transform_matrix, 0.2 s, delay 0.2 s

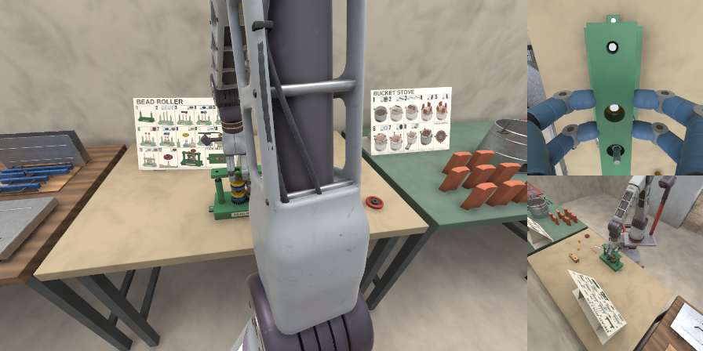R 641 -267 145, -2 -2 -100, 68 -74 0, 30, tips 19 -24 129, 18 23 129, -18 23 130, -18 -23 130. Head -56 37. Camera 283 118 530, 45 -66 -60, -82 -57 0
matrix: 0.736 0.677 -0.016 0.641 0.677 -0.736 -0.017 -0.267 -0.023 0.001 -1.000 0.145; gripper: 0.030; thumb: 0.019 -0.024 0.129; index: 0.018 0.023 0.129; middle: -0.018 0.023 0.130; ring: -0.018 -0.023 0.130
head: -0.969 0.646

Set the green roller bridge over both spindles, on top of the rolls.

matrix: 0.736 0.677 -0.018 0.642 0.677 -0.736 -0.019 -0.267 -0.026 0.002 -1.000 0.125; gripper: 0.016; thumb: 0.019 -0.013 0.124; index: 0.018 0.004 0.120; middle: -0.018 0.003 0.120; ring: -0.018 -0.003 0.120
head: -0.966 0.646
